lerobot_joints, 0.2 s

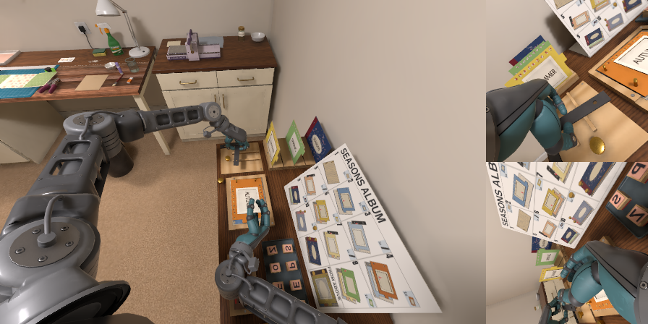R joints 56 3 -110 104 -26 -84 -128, 400 201 124, 61 76 23, 66 -33 -67, 21, tips 14 29 124, 24 64 125, 6 65 125, -10 40 66. L joints 56 72 -73 78 115 -48 -57, 548 462 34, -1 0 -100, -69 72 1, 8, tips 18 -30 107, 18 -62 108, 6 -44 66, -10 -41 58. Torso joints 435. Base. Head 48 55. Camera 209 54 685, 39 43 -82, 74 -67 0
{"right_j1.pos": 56.2, "right_j2.pos": 2.5, "right_j3.pos": -109.8, "right_j4.pos": 103.8, "right_j5.pos": -26.3, "right_j6.pos": -84.2, "right_j7.pos": -127.9, "right_grip.pos": 21, "right_thumb_x.pos": 14.4, "right_thumb_y.pos": 29.1, "right_thumb_z.pos": 124.1, "right_index_x.pos": 23.8, "right_index_y.pos": 64.4, "right_index_z.pos": 125.1, "right_middle_x.pos": 6.5, "right_middle_y.pos": 64.9, "right_middle_z.pos": 125.0, "right_ring_x.pos": -10.1, "right_ring_y.pos": 40.3, "right_ring_z.pos": 66.1, "left_j1.pos": 55.8, "left_j2.pos": 71.8, "left_j3.pos": -73.0, "left_j4.pos": 77.6, "left_j5.pos": 114.9, "left_j6.pos": -47.8, "left_j7.pos": -57.3, "left_grip.pos": 9, "left_thumb_x.pos": 17.9, "left_thumb_y.pos": -29.8, "left_thumb_z.pos": 106.8, "left_index_x.pos": 17.8, "left_index_y.pos": -62.3, "left_index_z.pos": 108.2, "left_middle_x.pos": 6.4, "left_middle_y.pos": -43.7, "left_middle_z.pos": 65.5, "left_ring_x.pos": -9.9, "left_ring_y.pos": -41.2, "left_ring_z.pos": 57.8, "t1.pos": 435.3, "forward.pos": 0.0, "left.pos": 0.0, "turn_left.pos": 0.0, "pan.pos": 47.7, "tilt.pos": 54.6}

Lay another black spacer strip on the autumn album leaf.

{"right_j1.pos": 56.2, "right_j2.pos": 2.5, "right_j3.pos": -109.8, "right_j4.pos": 103.8, "right_j5.pos": -26.3, "right_j6.pos": -84.2, "right_j7.pos": -127.9, "right_grip.pos": 22, "right_thumb_x.pos": 14.6, "right_thumb_y.pos": 29.0, "right_thumb_z.pos": 124.1, "right_index_x.pos": 23.8, "right_index_y.pos": 64.5, "right_index_z.pos": 125.1, "right_middle_x.pos": 6.4, "right_middle_y.pos": 65.3, "right_middle_z.pos": 125.0, "right_ring_x.pos": -10.2, "right_ring_y.pos": 40.3, "right_ring_z.pos": 66.2, "left_j1.pos": 55.6, "left_j2.pos": 69.9, "left_j3.pos": -71.7, "left_j4.pos": 76.6, "left_j5.pos": 116.7, "left_j6.pos": -53.7, "left_j7.pos": -66.1, "left_grip.pos": 0, "left_thumb_x.pos": 17.3, "left_thumb_y.pos": -32.6, "left_thumb_z.pos": 104.2, "left_index_x.pos": 18.9, "left_index_y.pos": -56.2, "left_index_z.pos": 105.0, "left_middle_x.pos": 6.4, "left_middle_y.pos": -43.8, "left_middle_z.pos": 62.9, "left_ring_x.pos": -9.9, "left_ring_y.pos": -42.1, "left_ring_z.pos": 56.1, "t1.pos": 435.3, "forward.pos": 0.1, "left.pos": 0.0, "turn_left.pos": 0.0, "pan.pos": 47.6, "tilt.pos": 54.6}
